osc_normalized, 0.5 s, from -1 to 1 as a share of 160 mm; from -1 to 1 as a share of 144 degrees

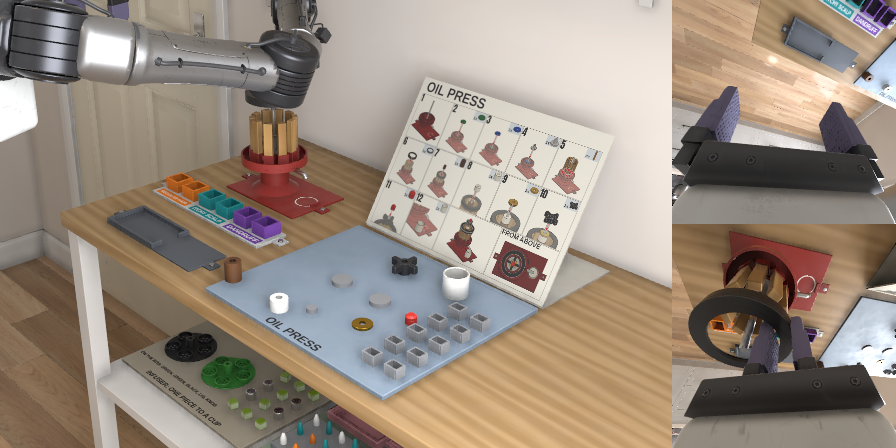R 639 -277 216, -1 0 -100, 2 -100 0, 19. L 379 -30 387, 0 0 -100, -12 -99 -1, 94. Base. Camera -989 -1202 837, 80 41 -44, 46 -89 1

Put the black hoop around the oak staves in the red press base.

[0.000, 0.003, -0.156, 0.000, 0.000, 0.000, 1.00, 0.000, 0.000, 0.000, 0.000, 0.000, 0.000, -1.00, 0.000, 0.000, 0.000]
